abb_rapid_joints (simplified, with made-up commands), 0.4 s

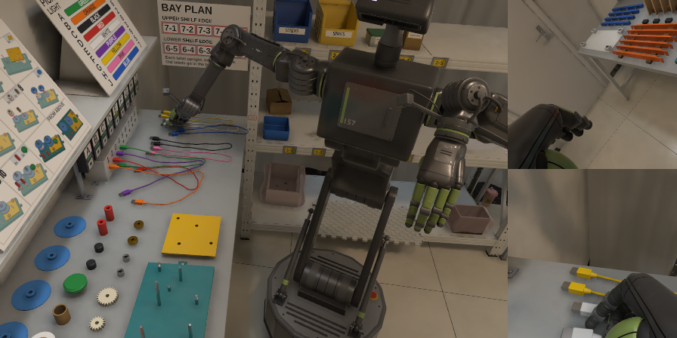R joints 76 113 -136 84 -141 52 8, -25 -797 14, 19 -56 -81, -95 -31 -1, 7, tips 16 31 125, 15 62 125, 6 44 74, -10 40 66, -21 39 59. L joints 103 48 -70 115 76 -98 63, 459 177 373, 0 0 -100, -100 0 0, 96, tips 15 12 123, 21 -106 124, 4 -106 125, -13 -107 122, -28 -104 102. Torso joints 455. Base. Camera 1153 124 889, -73 -32 -60, -44 90 6
T_ROB_R: MoveAbsJ [75.8,113.4,-136.0,83.6,-141.1,52.0,8.0], v10, fine, tool0;
T_ROB_R: g_MoveTo 6.8;
T_ROB_R: Set_thumb [15.8,31.2,124.6];
T_ROB_R: Set_index [15.4,62.4,125.5];
T_ROB_R: Set_middle [6.1,43.6,74.1];
T_ROB_R: Set_ring [-9.6,39.8,66.0];
T_ROB_R: Set_little [-21.2,39.3,59.4];
T_ROB_L: MoveAbsJ [103.0,48.5,-70.1,115.2,76.4,-97.8,63.1], v10, fine, tool0;
T_ROB_L: g_MoveTo 96.0;
T_ROB_L: Set_thumb [15.1,12.0,123.1];
T_ROB_L: Set_index [21.1,-105.6,124.2];
T_ROB_L: Set_middle [4.0,-106.2,125.3];
T_ROB_L: Set_ring [-12.5,-106.9,121.5];
T_ROB_L: Set_little [-28.1,-104.4,102.2];
Set_torso [454.8];
Set_base [0.0,0.0,0.0];

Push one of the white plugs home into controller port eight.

T_ROB_R: MoveAbsJ [76.9,112.8,-137.6,82.8,-140.9,51.5,8.2], v20, fine, tool0;
T_ROB_R: g_MoveTo 0.0;
T_ROB_R: Set_thumb [15.3,38.5,123.9];
T_ROB_R: Set_index [15.8,54.9,124.8];
T_ROB_R: Set_middle [5.7,43.8,74.1];
T_ROB_R: Set_ring [-9.6,39.9,65.8];
T_ROB_R: Set_little [-21.0,39.3,59.4];
T_ROB_L: MoveAbsJ [102.9,48.3,-70.3,115.3,76.2,-97.8,63.3], v10, fine, tool0;
Set_torso [456.1];
